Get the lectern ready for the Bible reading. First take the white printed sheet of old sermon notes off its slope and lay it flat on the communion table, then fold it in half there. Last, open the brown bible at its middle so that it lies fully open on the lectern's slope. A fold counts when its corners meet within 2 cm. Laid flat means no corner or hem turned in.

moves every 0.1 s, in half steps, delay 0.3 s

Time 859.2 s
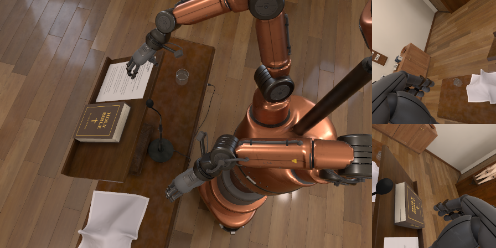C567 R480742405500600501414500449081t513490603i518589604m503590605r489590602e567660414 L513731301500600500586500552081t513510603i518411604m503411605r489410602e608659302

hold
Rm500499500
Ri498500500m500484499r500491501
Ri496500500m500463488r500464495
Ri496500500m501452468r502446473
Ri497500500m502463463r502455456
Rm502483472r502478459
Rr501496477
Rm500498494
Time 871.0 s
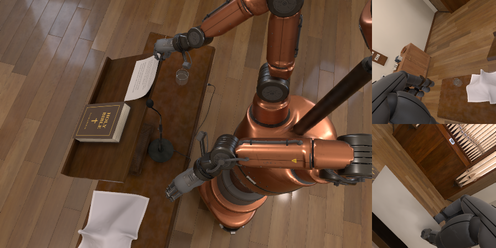C567 R494751424485599504404484524000t513535604i514547605m506537556r492535550e581656413 L513731301500600500586500551081t513510603i518411604m503411605r489410602e608659302

R510474500498500494500r500500501e499492436
R511472502498500494500m500499501e503496448
R511472502498500494500
R515462503497500492500
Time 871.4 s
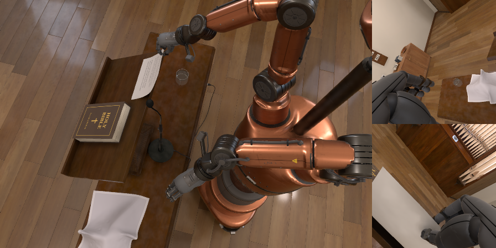C567 R497743424489599503404489524000t513535604i514547605m506537558r492534551e584653399 L513731300500600500586500552081t513510603i518411604m503411605r489410602e608659302

R525436506497500490500
R534420512498500487500
R544422524496500485500
R551438544498500487500e503504478
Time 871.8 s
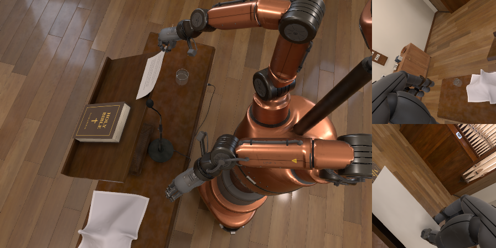C567 R500736424494600501403494524000t513535604i514547605m506536559r492534552e585652388 L513731301500600500586500552081t513510603i518411604m503411605r489410602e608659302

R552462566e501500504
R553480580e502496526
R553490583499500498500e501494537
R546496568e499496536
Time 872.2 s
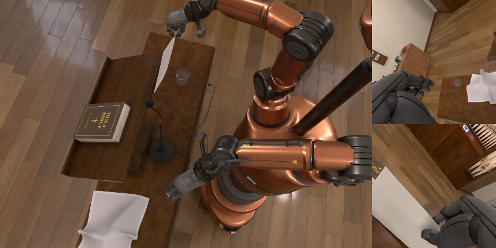C567 R509720429504600499403504524000t513535604i514547605m506536559r492534552e587653377 L513731300500600500586500552081t513510603i518411604m503411605r489410602e608659302

R525498536e499498518
hold
hold
hold
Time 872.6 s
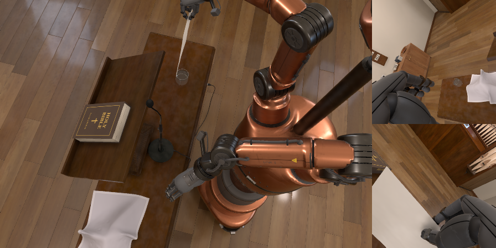C567 R521717446505600499403505524000t513535604i514547605m506536559r492534552e587652383 L513731301500600500586500552081t513510603i518411604m503411605r489410602e608659302

hold
hold
hold
hold
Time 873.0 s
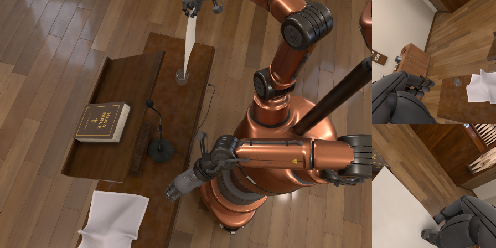C567 R521717447505600499403505524000t513535604i514547605m506536559r492534552e587652384 L513731300500600500586500552081t513510603i518411604m503411605r489410602e608659302

hold
hold
L500500500
R500504500 L500504500
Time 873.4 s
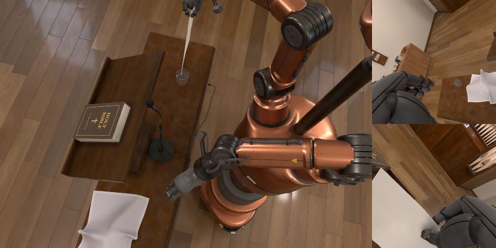C567 R521717447505600499403505524000t513535604i514547605m506536559r492534552e587652384 L513731301500600500586500551081t513510603i518411604m503411605r489410602e608659302

R500510500e500510500 L500510500e500512500
R500518500e500520500 L500516500e502520499
R502524499e500528500 L500522500e502526499
R502528499e500530500 L500528500e501530502
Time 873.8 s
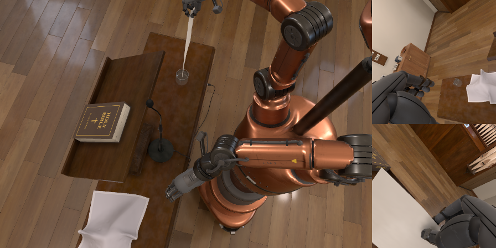C567 R521717447505600499403505524000t513535604i514547605m506536559r492534552e587652384 L513731300500600500586500551081t513510603i518411604m503411605r489410602e608659302

R501534502e500536500 L502536499e501536502
R501540502e500540500 L501542502e500540500
R500546500e500542503 L501546502e499542498
R500552500e501540504 L500550500e497542500
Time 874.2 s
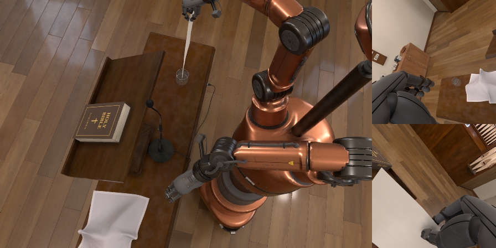C567 R521723447505600499403505524000t513535604i514547605m506536559r492534552e587658384 L513736300500600500586500552081t513510603i518411604m503411605r489410602e608665302

R500546500e500540503 L500546500e498542501
R500540500e500540500 L500542500e500540500
R500538500e500540500 L502538499e500540500
R502540499e500540500 L502540499e501540502
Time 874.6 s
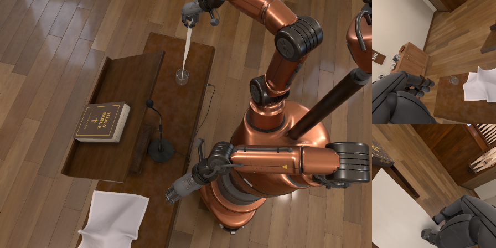C567 R521733447505600499403505524000t513535604i514547605m506536559r492534552e587667384 L513747301500600500586500551081t513510603i518411604m503411605r489410602e607674302

R502540499e500540500 L500540500e500540500
R501538502e500540500 L501538502e500540500
R501538502e500540500 L500538500e500540500
R500538500e500540500 L500538500e500540500
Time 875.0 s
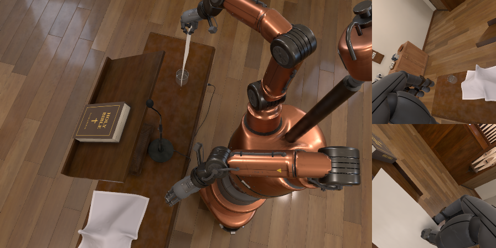C567 R521742447505600499403505524000t513535604i514547605m506536559r492534552e587675384 L513756300500600500586500552081t513510603i518411604m503411605r489410602e607683302

R500536500e500540500 L500536500e500540500
R500540500e500540500 L500540500e500540500
R500540500e500540500 L500540500e500540500
R500540500e500540500 L503540500e500540500
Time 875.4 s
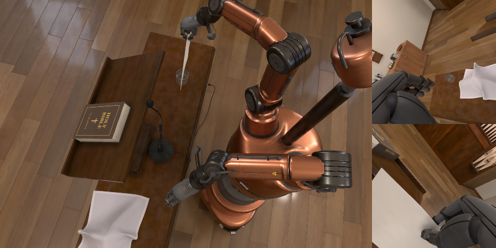C567 R521751447505600499403505524000t513535604i514547605m506536559r492534552e587684384 L513765301500600500586500552081t513510603i518411604m503411605r489410602e607691302

R500538500e500540500 L503538500e502540499
R502538499e499540498 L500538500e500540500
R502538499e500540500 L500538500e500540500
R500538500e500540500 L500538500e500540500
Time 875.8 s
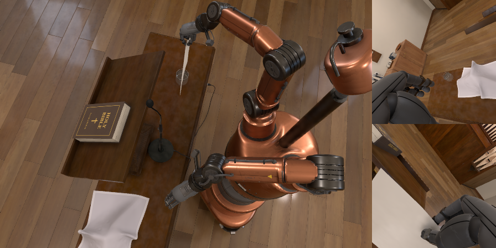C567 R521759447505600499403505524000t513535604i514547605m506536559r492534552e587693385 L513773301500600500586500552081t513510603i518411604m503411605r489410602e607700302

R501544502e498542501 L500542500e500542500
R501542502e500542500 L500542500e500542500
R500540500e500542500 L500540500e500542500
R500540500e500540500 L502540499e500540500
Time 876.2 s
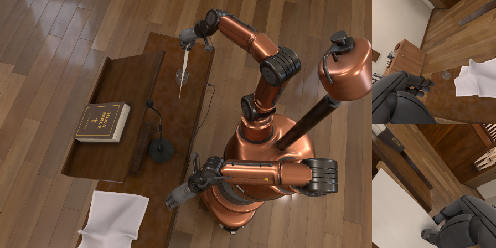C567 R521768447505600499403505524000t513535604i514547605m506536559r492534552e587702384 L513782301500600500586500551081t513510603i518411604m503411605r489410602e607709302

R502540499e500540500 L502540499e500540500
R502538499e500540500 L500540500e500540500
R500536500e500540500 L500538500e500540500
R500540500e500540500 L500540500e500540500
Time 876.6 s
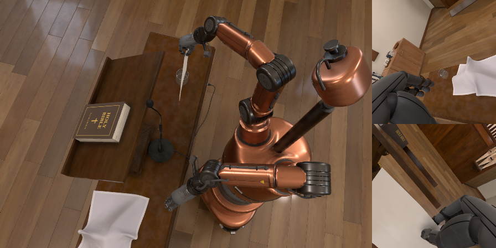C567 R521777447505600499403505524000t513535604i514547605m506536559r492534552e587711384 L513791300500600500586500552081t513510603i518411604m503411605r489410602e607718302

R500540500e500540500 L501538502e500540500
R500540500e500540500 L501538502e500540500
R500540500e500540500 L500540500e500540500
R500540500e500540500 L500540500e500540500
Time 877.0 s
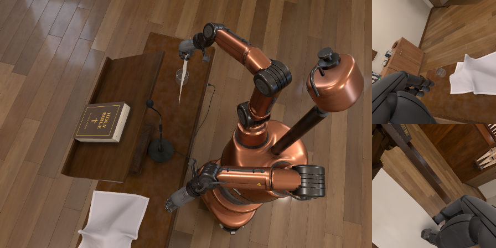C567 R521786447505600499403505524000t513535604i514547605m506536559r492534552e587720384 L513800300500600500586500552081t513510603i518411604m503411605r489410602e607727302

R500538500e500540500 L500538500e500540500
R500540500e500540500 L500540500e500540500
R503540500e500540500 L502540499e500540500
R503540500e500540500 L502540499e500540500
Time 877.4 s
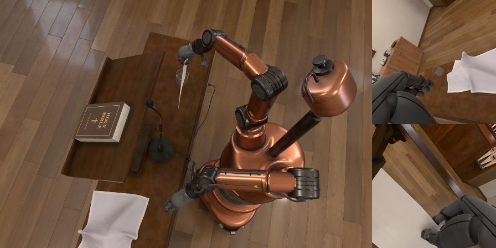C567 R521795447505600499403505524000t513535604i514547605m506536559r492534552e587728384 L513809301500600500586500552081t513510603i518411604m503411605r489410602e607736302

R500538500e500540500 L500538500e500540500
R500538500e500540500 L500538500e500540500
R500540500e500540500 L500540500e500540500
R500536500e500540500 L500538500e500540500
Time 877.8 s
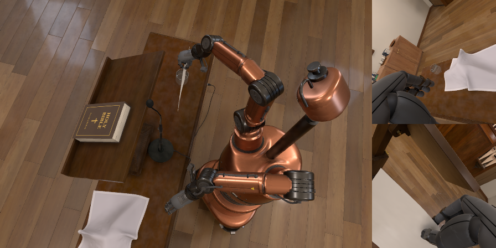C567 R521804447505600499403505524000t513535604i514547605m506536559r492534552e587737384 L513817300500600500586500552081t513510603i518411604m503411605r489410602e607744302

R500532500e500540497 L501532502e503540500
R500526500e499540496 L501526502e504538499
R500520500e500530497 L500520500e503528498
R500514500e500516500 L500512500e502516499
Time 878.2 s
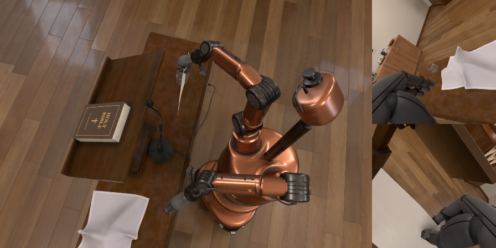C567 R521812447505600499403505524000t513535604i514547605m506536559r492534552e587746384 L513826300500600500586500552081t513510603i518411604m503411605r489410602e607753302

Re500506500 L500506500
hold
hold
hold
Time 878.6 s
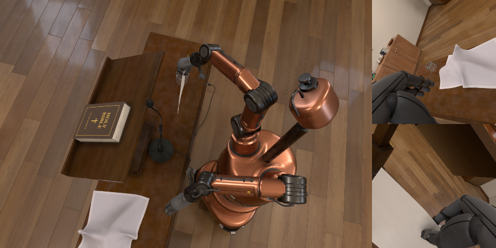C567 R521817447505600499403505524000t513535604i514547605m506536559r492534552e587752384 L513830301500600500586500551081t513510603i518411604m503411605r489410602e608759302

R497506502500500503500
R474530509498498514500
R446558518498496527500
R435572524498498534500
R435574524498498534500
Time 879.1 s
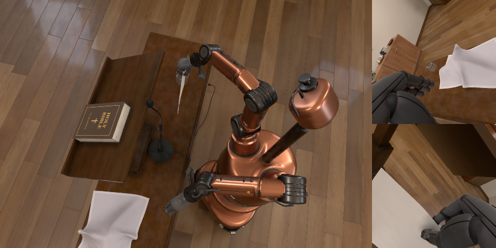C567 R521817447504600499403505524000t513535604i514547605m506536559r492534552e587752384 L513831301500600500586500552081t513510603i518411604m503411605r489410602e608759302

R436574521497498532500 L502500499
R434574522497498532500
R434574525498498534500
R438572524500500533500
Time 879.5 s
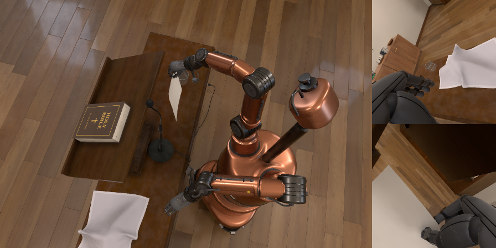C567 R507831451482598497404483522000t513535604i514547605m506536559r492534552e586753402 L513831301500600500586500551081t513510603i518411604m503411605r489410602e608759302

R460568520499500528500
R488560511497498522500
R524548499492496513500
R554538489490494507500e499516528
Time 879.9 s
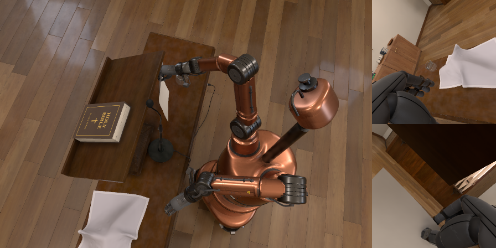C567 R493847456460591494410462521000t513535604i514547605m506536559r492534552e573761420 L513831301500600500586500552081t513510603i518411604m503411605r489410602e608759301

R573532484488494504500
R583532484485494504500
R585540480485492504500
R585548480487492502500
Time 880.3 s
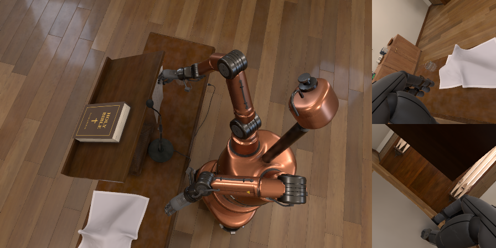C567 R496858456450586488414453520000t513535604i514547605m506536559r492534552e567767429 L513831301500600500586500551081t513510603i518411604m503411605r489410602e608759302

R582556483490494503500
R573560484491494504500
R563564487494494505500
R554566489495496504500
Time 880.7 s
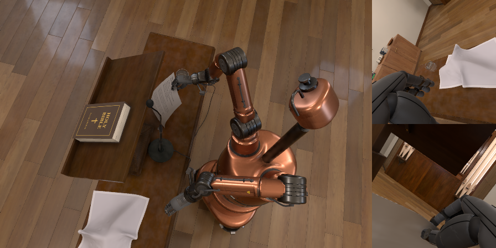C567 R514867452449583477414453521000t513535604i514547605m506536559r492534552e568771436 L513831301500600500586500552081t513510603i518411604m503411605r489410602e608759302

R546566490495498504500
R536564491498498504500e507572555
R527564492498498504500
R522562496500498503500
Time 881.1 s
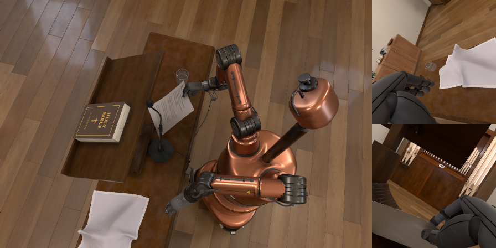C567 R528880448447580471415451520000t513535604i514547605m506536559r492534552e567784449 L513831301500600500586500551081t513510603i518411604m503411605r489410602e608759302

R518562497501500504500
R515562496
R516560495502500503500t500499500i500499500m500500501r500500501
R516554495502500503500t500494500i500503500m500500502r500499503e476570511
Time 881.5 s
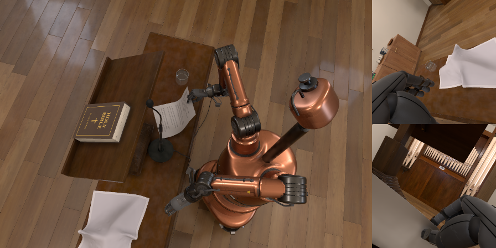C567 R535894447445577469417448520000t513535604i514547605m506536559r492534552e568799459 L513831301500600500586500552081t513510603i518411604m503411605r489410602e608759302

R515548496t500492501i499505501r500499503e449574496
R512544496t500491501i499506501m500500502e443570488
R510538497499500496500t500492500i499506500m499500502r500500501e466550491
R509532498498500491500i500505500e484528495
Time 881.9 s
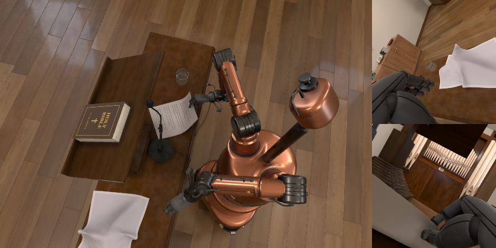C567 R538907446442576471418446520000t513534604i514547605m506536560r492534553e567815465 L513831301500600500586500552081t513510603i518411604m503411605r489410602e608759302

R509522498496500485500t500494500i500506500e492504496
R510510497495500481500i500505500
R516492495496500478500t500495500i500505500
R521478494496500478500t500495500i500505500
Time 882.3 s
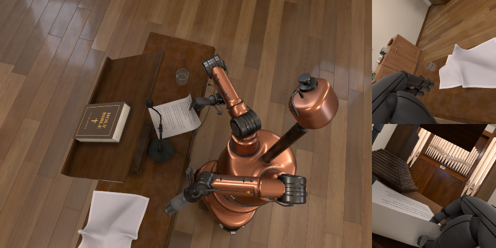C567 R541916445444577470417448520008t513524604i513554605m505536562r492534555e558826463 L513831301500600500586500551081t513510603i518411604m503411605r489410602e608759302

R519472495496500478500
R518468497493500475500t500496500i499504500
R509460498493500470500t500497500
R497450500492500466500t500496500i499504500
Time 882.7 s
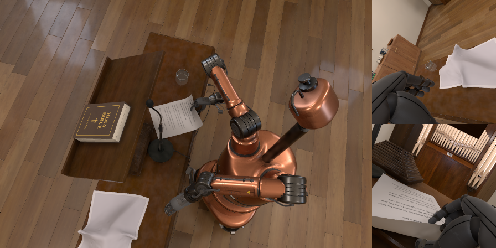C567 R544915444457584467410462521016t512519604i513560605m505536562r492534555e556820461 L513831301500600500586500552081t513510603i518411604m503411605r489410602e608759302

R487444502492500466500i500503500
R485448504491500469500i500502500
R490468503494500479500
R496488501
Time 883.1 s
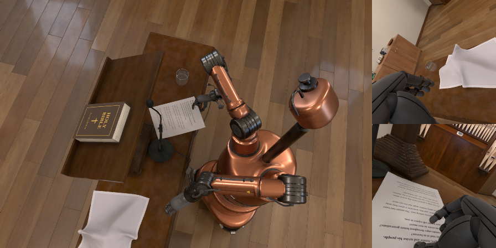C567 R547907444476589463404483523023t512515604i512564605m505536562r492534555e553802453 L513831301500600500586500552081t513510603i518411604m503411605r489410602e608759302

hold
hold
R486518498500484500500t500496500i500504500
R471538495500470500500t500494500i500505500
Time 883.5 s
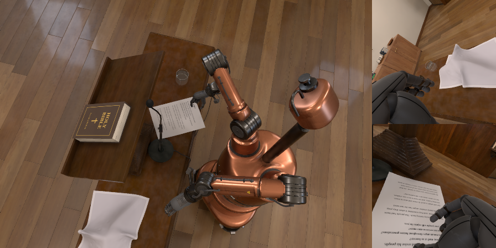C567 R545900444489591459403499524025t512513604i512566606m505536562r492534555e553789445 L513831300500600500586500552081t513510603i518411604m503411605r489410602e608759302

R462546493500464500500t500492500i500507500
R462544493501464502500t500495500
R465542494501464502500t500493500i500507500
R466542491500464500500
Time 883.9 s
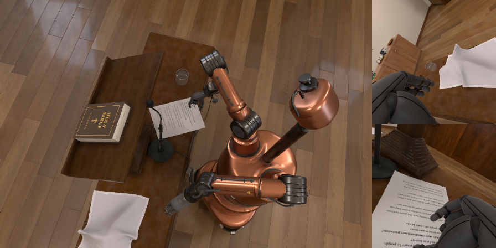C567 R542904444494591458401500513030t512510604i512569606m505536562r492534555e550793445 L513831300500600500586500552081t513510603i518411604m503411605r489410602e608759302

R466544491500464500500t500492500i500508500
R467542493501468502500
R480532497501480502500
R494520499
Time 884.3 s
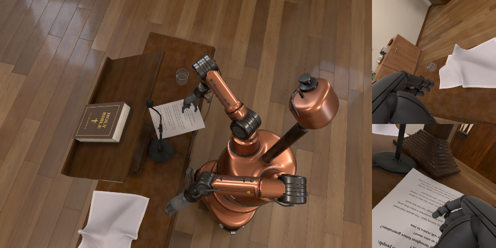C567 R534913442506591458401499485041t512503605i512576606m505536562r492534555e543803446 L513831301500600500586500552081t513510603i518411604m503411605r489410602e608759302

R500514500500500500500
R500512500
hold
Rt499501500
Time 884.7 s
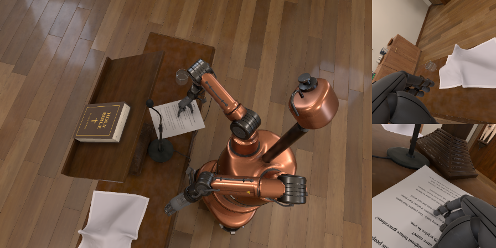C567 R530921442512591460405499470049t512497604i512582606m505536562r492534555e539810445 L513831301500600500586500551081t513510603i518411604m503411605r489410602e608759302

hold
hold
R512508513498510501500
R521508527500520503500t498502500
R523508533500526503500
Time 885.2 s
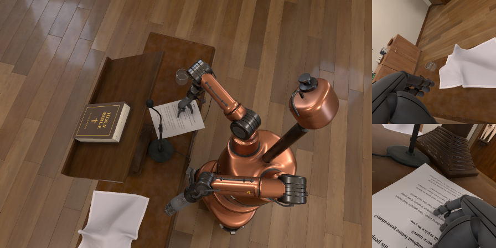C567 R530922442512591460405499470051t514496604i512582606m505536562r492534555e538811445 L513831300500600500586500552081t513510603i518411604m503411605r489410602e608759302

R521508534500528503500t494498500
R514508532498530501500t492497499i500499499
R506508528500532500500t490496499i500498499
R497506522501532502500t489496499
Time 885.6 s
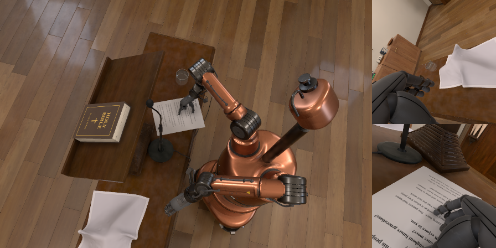C567 R532922446507591458402499481047t518500605i513582605m505536562r492534555e541812448 L513831300500600500586500552081t513510603i518411604m503411605r489410602e608759301

R489506518501532502500t488497499
R482506509500526500500t488500499
R478506501501520502500t488503500i498500501
R478506497501516502500t490506501
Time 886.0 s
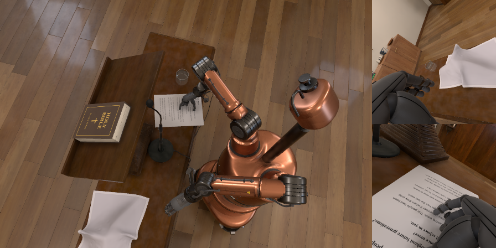C567 R533922451497591458400498504050t518496604i514581605m505536562r492534555e544812451 L513831300500600500586500551081t513510603i518411604m503411605r489410602e608759302

R477506493501514502500t492509501i498501500
R484508495t495512502i498502500
Rt497514502
Rt499515503
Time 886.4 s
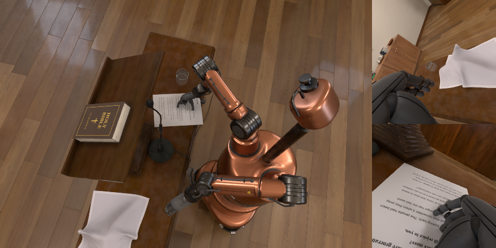C567 R529922452490591459402498520057t510488602i513580606m505536562r492534555e544810450 L513831300500600500586500551081t513510603i518411604m503411605r489410602e608759302

Rt501512503
Rt503514503i501493501m500500499r500500499
R499508498498502501500t504520503i501485501m501500497r500500498
R500510500499504498500t503526503i502479501
